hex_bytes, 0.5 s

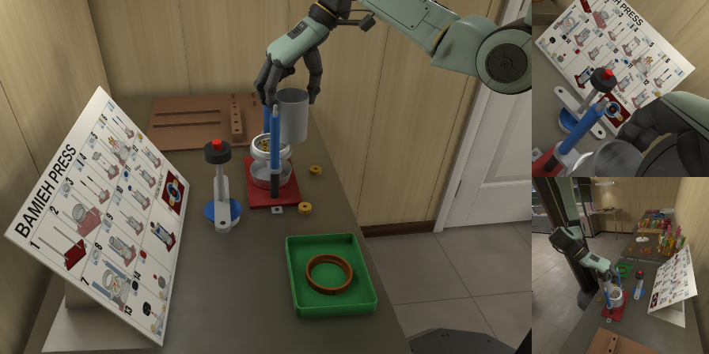R 52 412 811, 0 100 1, -95 0 -32, 68, tips 20 13 149, 31 100 150, 8 100 150, -13 51 67. Camera 1408, 0 61 79, 100 1 0

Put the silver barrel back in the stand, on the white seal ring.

79B9E188780980F7BC89D7F37F4803800800800800800800800800800
